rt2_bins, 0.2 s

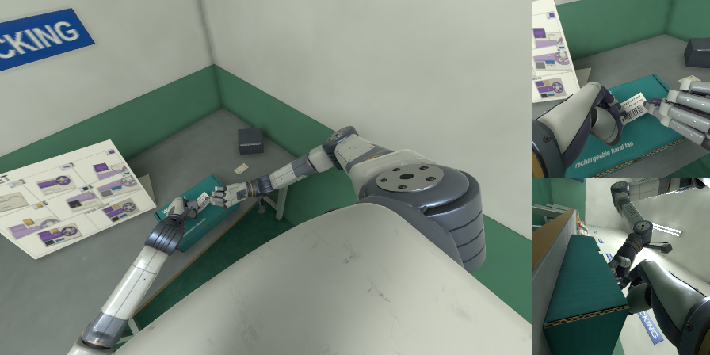R 491 -69 898, 73 66 -20, -48 69 54, 2, tips 15 35 124, 16 59 126, 7 44 74, -10 40 66, -21 39 60. L 495 -5 876, 11 -47 -88, -99 -12 -6, 0, tips 21 -44 80, 17 -48 124, 6 -44 74, -10 -40 66, -23 -39 60. Base. Camera 105 -42 1518, 45 -33 -83, -60 -80 0

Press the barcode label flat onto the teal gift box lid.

0 128 127 128 128 128 128 250 128 128 128 128 128 128 128 128 128 128 128 128 128 128 128 128 128 128 128 128 128 255 128 128 128 128 128 128 128 128 128 128 128 128 128 128 128 128 128 128
